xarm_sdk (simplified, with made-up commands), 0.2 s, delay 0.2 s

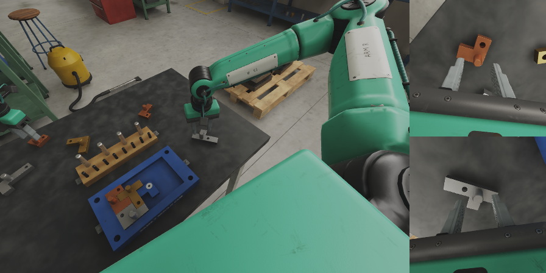R 489 -241 65, 1 1 -100, 28 96 1, 45. L 790 327 58, 0 1 -100, -63 -78 -1, 45. Base. Camera 120 -38 571, 52 -31 -79, -50 -86 0
right.set_servo_cartesian([488.9, -241.4, 65.1, 179.4, 0.6, 163.8])
right.set_gripper_position(350)
left.set_servo_cartesian([790.3, 326.7, 58.0, -179.5, 0.2, -38.9])
left.set_gripper_position(347)
base.move(0.0, 0.0, 0.0)

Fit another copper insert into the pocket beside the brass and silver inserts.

right.set_servo_cartesian([489.1, -241.4, 64.9, 179.4, 0.5, 163.8])
left.set_servo_cartesian([791.5, 325.5, 36.2, -179.5, 0.1, -38.9])
left.set_gripper_position(235)
